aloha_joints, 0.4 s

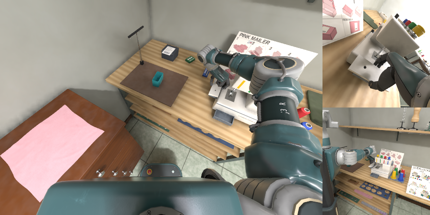R joints 87 32 -112 56 74 -107 143, 594 -361 106, -8 -13 -99, -49 -86 15, 51, tips 15 12 124, 23 78 125, 6 78 126, -10 43 56, -22 42 51. Torso joints 714. Base. Head 0 59. Camera 123 -4 620, 51 0 -86, 0 -100 0
[1.523, 0.559, -1.952, 0.971, 1.291, -1.860, 2.494, 0.53, 0.015, 0.012, 0.124, 0.023, 0.078, 0.125, 0.006, 0.078, 0.126, -0.010, 0.043, 0.056, -0.022, 0.042, 0.051, 0.714, 0.000, 0.000, 0.000, -0.001, 1.027]

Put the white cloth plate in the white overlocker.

[1.509, 0.558, -1.953, 0.970, 1.282, -1.847, 2.505, 0.38, 0.016, 0.031, 0.122, 0.023, 0.068, 0.124, 0.006, 0.070, 0.124, -0.010, 0.043, 0.056, -0.022, 0.042, 0.051, 0.714, 0.000, 0.000, 0.000, -0.001, 1.027]
